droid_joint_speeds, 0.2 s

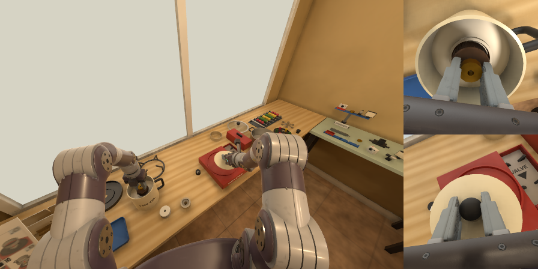R joints 21 0 50 102 129 28 28, 511 -280 214, 76 9 -64, 11 -99 0, 31. L joints 4 27 27 88 0 38 168, 473 215 136, 0 0 -100, -14 -99 0, 30. Torso joints 705. Base. Camera 25 -20 812, 76 -17 -63, -22 -98 0

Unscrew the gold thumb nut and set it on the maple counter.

[0.00, -0.01, 0.00, 0.01, 0.00, 0.01, 0.00, 1.00, 0.00, -0.01, 0.00, 0.01, 0.00, -0.01, 0.02, 0.52, 0.000, 0.000, 0.000, 0.00]
